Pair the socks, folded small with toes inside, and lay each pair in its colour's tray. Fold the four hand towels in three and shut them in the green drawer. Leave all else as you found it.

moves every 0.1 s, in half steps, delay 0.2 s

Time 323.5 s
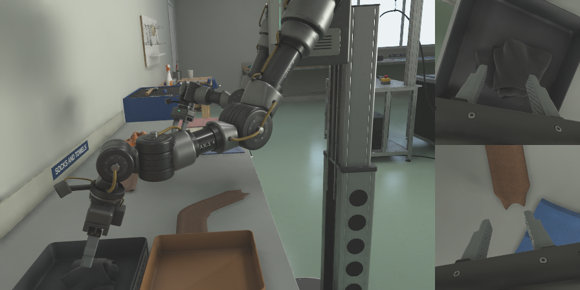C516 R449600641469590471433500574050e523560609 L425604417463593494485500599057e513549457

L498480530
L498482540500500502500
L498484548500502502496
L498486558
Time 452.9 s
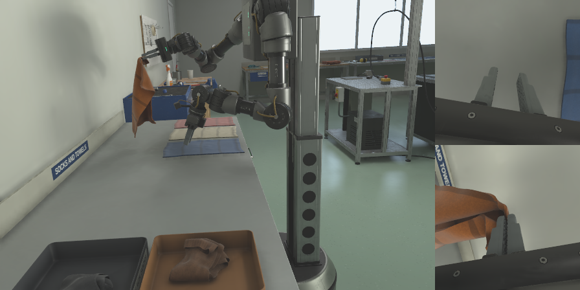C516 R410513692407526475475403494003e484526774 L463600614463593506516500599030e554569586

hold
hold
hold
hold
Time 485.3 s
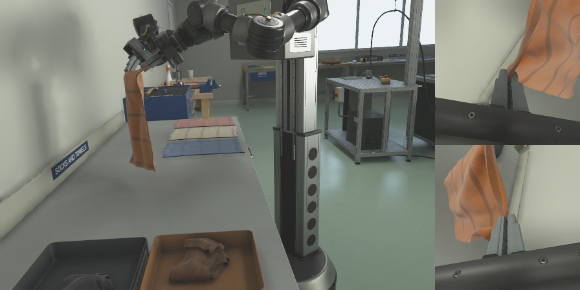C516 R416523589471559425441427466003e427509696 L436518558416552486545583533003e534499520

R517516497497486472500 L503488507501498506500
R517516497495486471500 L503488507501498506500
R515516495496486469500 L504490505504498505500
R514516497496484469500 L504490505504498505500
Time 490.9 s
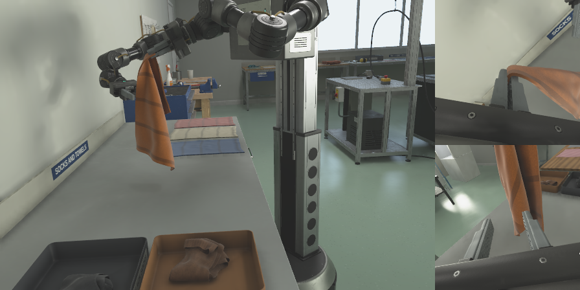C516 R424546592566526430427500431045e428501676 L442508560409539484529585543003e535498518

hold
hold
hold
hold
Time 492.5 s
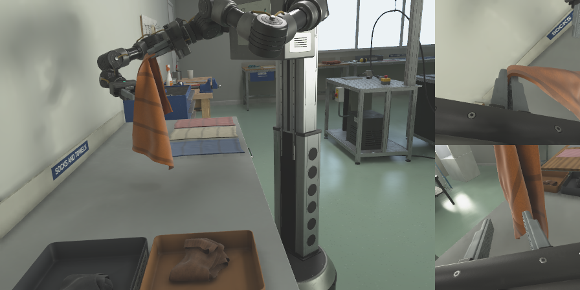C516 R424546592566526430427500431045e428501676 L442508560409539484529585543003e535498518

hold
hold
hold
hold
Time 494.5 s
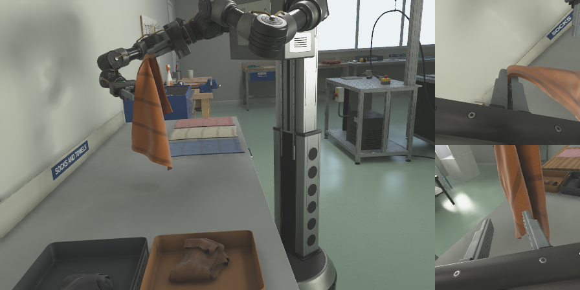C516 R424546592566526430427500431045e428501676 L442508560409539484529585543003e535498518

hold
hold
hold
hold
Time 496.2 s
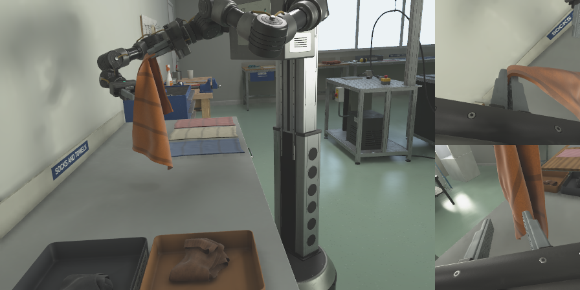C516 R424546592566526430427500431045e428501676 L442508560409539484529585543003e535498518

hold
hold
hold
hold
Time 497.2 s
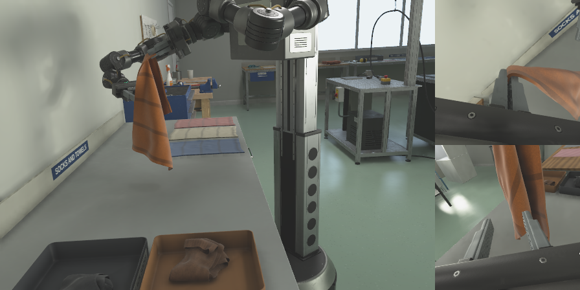C516 R426547590564526428425500434045e429507682 L442508559411540481528584546003e532491519

R523508487500524500500 L504498476511470491500e460354553
R525506483500522500500 L505498477513468492500e467382557
R524508485500522500500 L506500480513470492500e472410558
R522508485500522500500 L504500483511470491500e475426556
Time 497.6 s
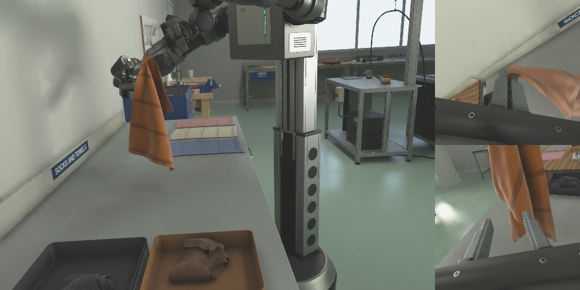C516 R431549588551526418415500447045e434523694 L442507556419547465521579558003e523460526

R522508485498522499500 L503500485510470492500e478442552
R523508487498522499500 L502498487510470492500e481454547
R523508487500522500500 L504498486512472493500e485460545
R523506487500522500500 L505500484512472493500e487464542
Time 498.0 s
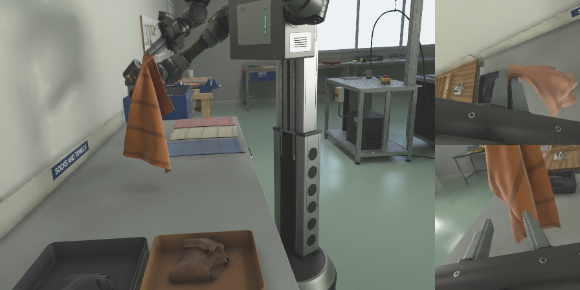C516 R435550584537526411408500461045e441533700 L443508552431555453512573567003e517444538

R524506485500520500500 L507500486512472493500e488468540
R523508487500520500500 L504500486512470493500e487472542
R522508488500522500500 L503500488510472492500e489472543
R522508488498522499500 L503500488510472492500e490476541
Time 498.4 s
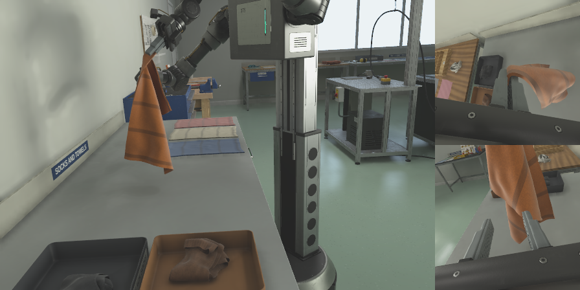C516 R440552582524526406403500475045e448541703 L444508549444562445501567574003e515437546

R522508488498522499500 L505498489510472492500e491478539
R522508488500522500500 L506498487512470493500e489482538
R523508487500522500500 L506500487512472493500e489484538
R525508488500520500500 L506500487512472493500e489486538
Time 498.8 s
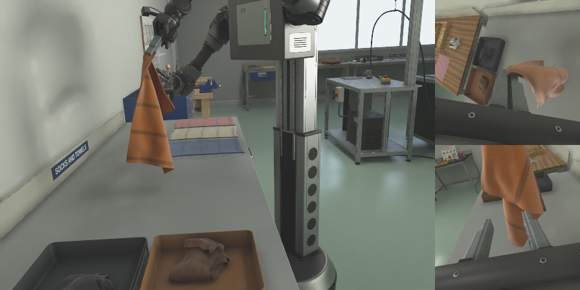C516 R444553579509525404400500491045e456549704 L444508546459568440489562578003e512432554

R525508488500520500500 L505498489510472492500e486492539
R522506488499522502500 L504498491510472492500e486496539
R522508488499522502500 L504498491509470494500e485500541
R522508488500522500500 L505498489511470495500e484504539
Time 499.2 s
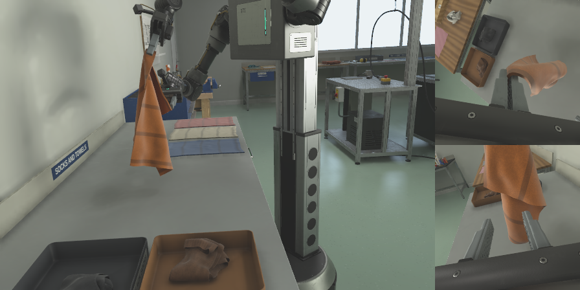C516 R448555577497526403400500503045e465555703 L445508544473574439478557579003e510429562

R522508488500522500500 L505498489511472495500e480514530
R522508488500522500500 L505500489510472492500e478524526
R524508489500522500500 L505500489510472492500e474532528
R524508489500522500500 L505500489510472492500e474536533
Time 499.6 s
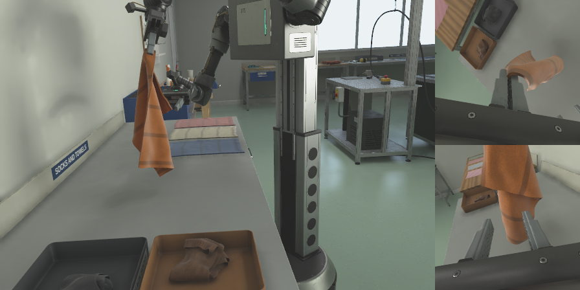C516 R452556575482525405402500518045e477562700 L446507542490579440464553577003e507430569

R520508492500520500500 L504500491509472494500e474538536
R513504494500514500500 L502498497505482496500
L500498500
hold
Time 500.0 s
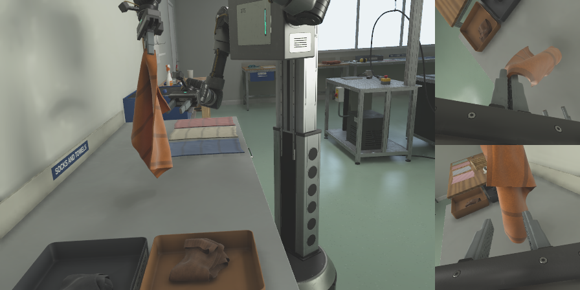C516 R457558572468526409406500533045e491566695 L447507539506584446452550572003e502437576

hold
hold
hold
hold
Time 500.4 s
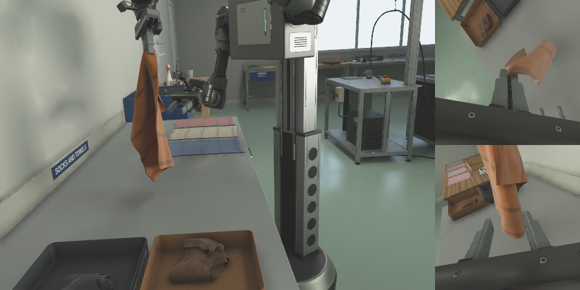C516 R458559572464526410407500537045e494567694 L447507539509585447449550571003e501439578

hold
hold
hold
hold
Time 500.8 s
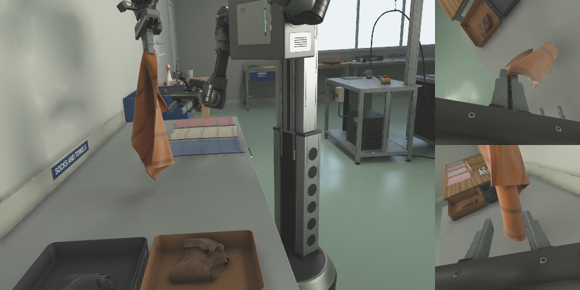C516 R458559572464526410407500537045e494567694 L447507539509585447449550571003e501439577

hold
hold
hold
hold
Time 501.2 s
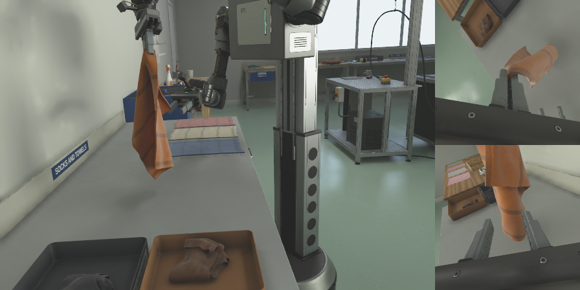C516 R458559572464526410407500537045e494567694 L447507539509585447449550571003e501439577

hold
hold
hold
hold
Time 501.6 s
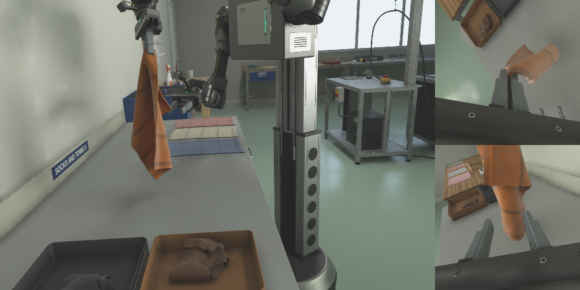C516 R458559572464526410407500537045e494567694 L447507539509585447449550571003e501439577

hold
hold
hold
hold
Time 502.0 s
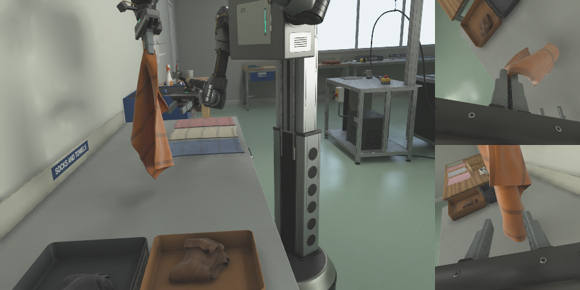C516 R458559572464526410407500537045e494567694 L447507539509585447449550571003e501439577

hold
hold
hold
hold
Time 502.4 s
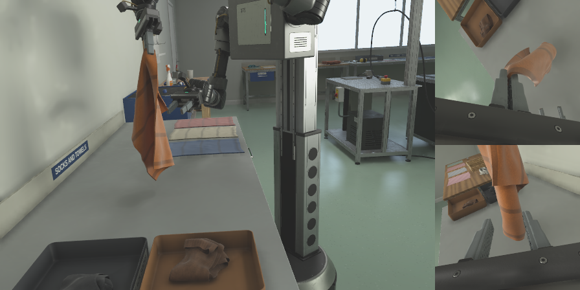C516 R458559572464526410407500537045e494567694 L447507539509585447449550571003e501439577

hold
hold
hold
hold
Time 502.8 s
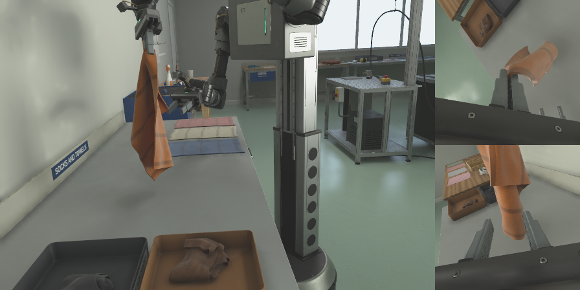C516 R458559572464526410407500537045e494567694 L447507539509585447449550571003e501439577

hold
hold
hold
hold
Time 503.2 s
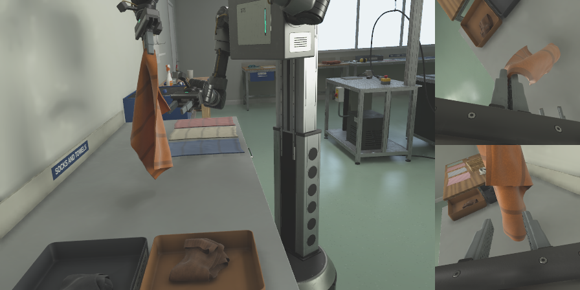C516 R458559572464526410407500537045e494567694 L447507539509585447449550571003e501439577

hold
hold
hold
hold
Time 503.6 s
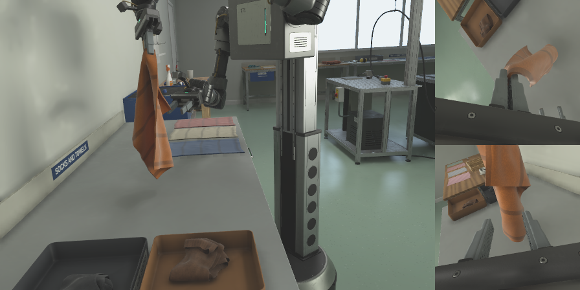C516 R458559572464526410407500537045e494567694 L447507539509585447449550571003e501439577

hold
hold
hold
hold
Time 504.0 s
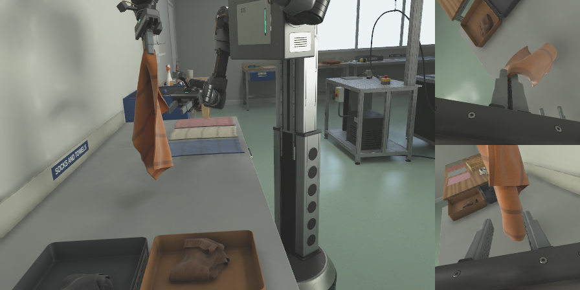C516 R458559572464526410407500537045e494567694 L447507539509585447449550571003e501439577

hold
hold
hold
hold
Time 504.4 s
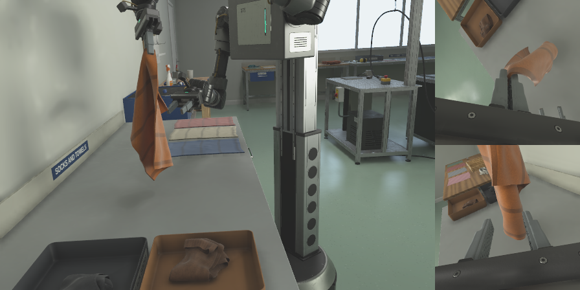C516 R458559572464526410407500537045e494567694 L447507539509585447449550571003e501439577

hold
hold
hold
hold
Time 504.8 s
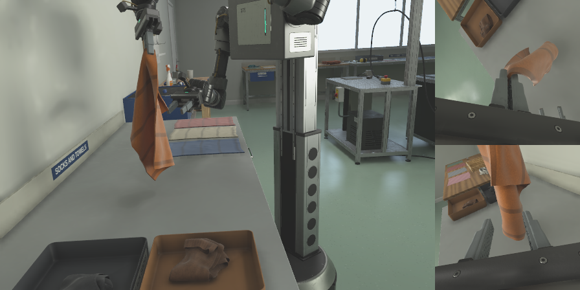C516 R458559572464526410407500537045e494567694 L447507539509585447449550571003e501439577

hold
hold
hold
hold
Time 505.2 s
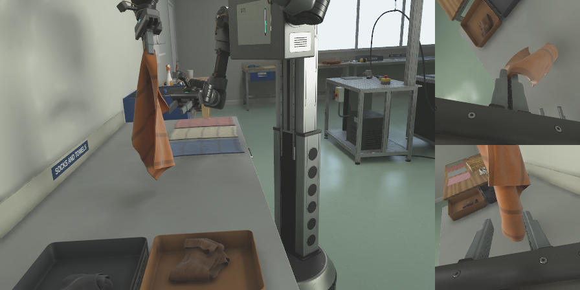C516 R458559572464526410407500537045e494567694 L447507539509585447449550571003e501439577

hold
hold
hold
hold
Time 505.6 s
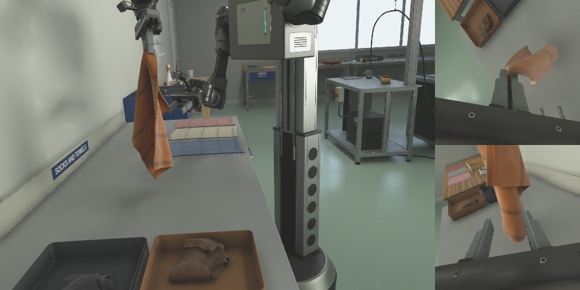C516 R458559572464526410407500537045e494567694 L447507539509585447449550571003e501439577

hold
hold
hold
hold
hold
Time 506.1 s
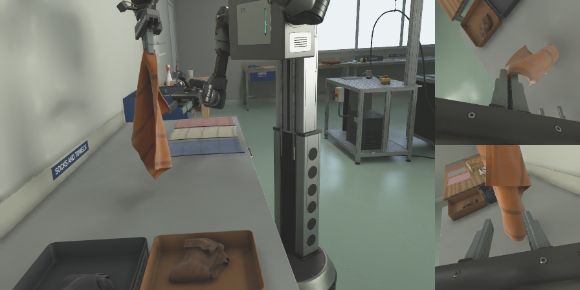C516 R458559572464526410407500537045e494567694 L447507539509585447449550571003e501439577

hold
hold
hold
hold
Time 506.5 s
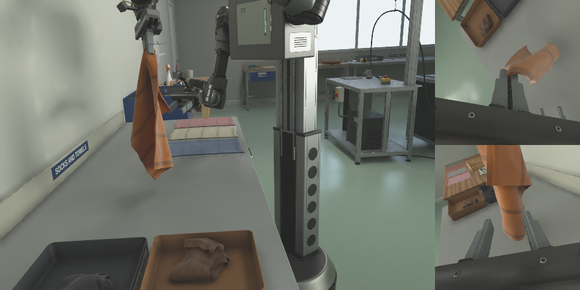C516 R458559572464526410407500537045e494567694 L447507539509585447449550571003e501439577

hold
hold
hold
hold
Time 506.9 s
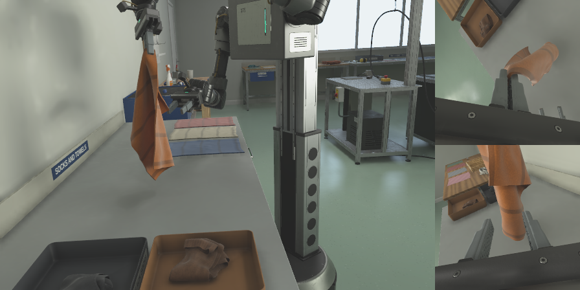C516 R458559572464526410407500537045e494567694 L447507539509585447449550571003e501439577

hold
hold
hold
hold
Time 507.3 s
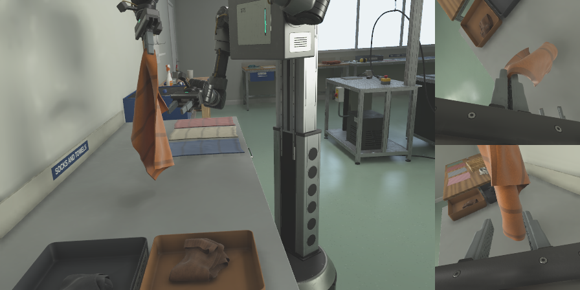C516 R458559572464526410407500537045e494567694 L447507539509585447449550571003e501439577

hold
R505480482504512498500
R509464468508524496500
R511470472e534496434
R509488487504508498500e487494477
